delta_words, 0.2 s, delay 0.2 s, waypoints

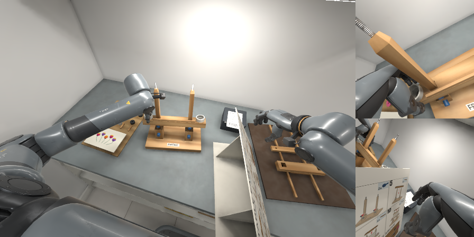R 330 469 348, -5 99 16, -21 -17 96, 56, tips 17 10 123, 27 82 124, 6 83 124, -16 83 121. L -139 531 480, -2 97 -23, 10 -23 -97, 54, tips 17 -13 124, 27 -81 125, 6 -85 125, -13 -40 66. Base. Head 17 49. Camera 684, 0 75 66, 100 0 0

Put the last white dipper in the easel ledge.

R right 0 tipnear 1 close 1t500500500i500500500m500501500r500500500 L up 1 tipnear 1 close 2t500500500i500500500m500504500r500500500 B500500500 E500500
